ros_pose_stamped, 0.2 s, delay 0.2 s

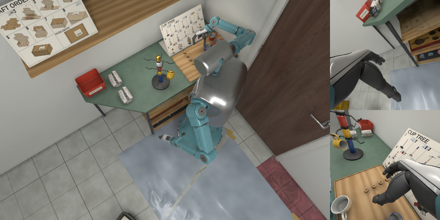R 297 -441 973, -20 45 -87, 98 13 -16, 69, tips 15 4 125, 24 89 126, 6 89 126. L 189 360 734, 0 0 -100, -100 0 0, 96, tips 15 12 123, 21 -106 124, 4 -106 125. Base. Camera -52 740 2586, 19 -31 -93, -89 -46 -3
right_pose: {position: {x: 0.2966, y: -0.4407, z: 0.9732}, orientation: {x: -0.652, y: -0.714, z: -0.101, w: 0.233}}
right_gripper: {position: 0.0694}
right_thumb: {thumb_x: 0.0147, thumb_y: 0.0044, thumb_z: 0.1245}
right_index: {index_x: 0.0243, index_y: 0.0890, index_z: 0.1257}
right_middle: {middle_x: 0.0064, middle_y: 0.0886, middle_z: 0.1256}
left_pose: {position: {x: 0.1891, y: 0.3597, z: 0.7340}, orientation: {x: 0.707, y: -0.707, z: -0.001, w: 0.000}}
left_gripper: {position: 0.0960}
left_thumb: {thumb_x: 0.0152, thumb_y: 0.0120, thumb_z: 0.1231}
left_index: {index_x: 0.0212, index_y: -0.1057, index_z: 0.1242}
left_middle: {middle_x: 0.0041, middle_y: -0.1062, middle_z: 0.1253}
base: {forward: 0.0000, left: 0.0000, turn_left: 0.000}

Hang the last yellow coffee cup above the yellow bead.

right_pose: {position: {x: 0.2256, y: -0.4886, z: 0.9261}, orientation: {x: -0.630, y: -0.768, z: -0.045, w: 0.101}}
right_gripper: {position: 0.0697}
right_thumb: {thumb_x: 0.0148, thumb_y: 0.0042, thumb_z: 0.1245}
right_index: {index_x: 0.0243, index_y: 0.0892, index_z: 0.1257}
right_middle: {middle_x: 0.0064, middle_y: 0.0885, middle_z: 0.1257}
left_index: {index_x: 0.0212, index_y: -0.1056, index_z: 0.1243}
left_middle: {middle_x: 0.0041, middle_y: -0.1061, middle_z: 0.1253}
base: {forward: 0.0000, left: -0.0001, turn_left: 0.000}
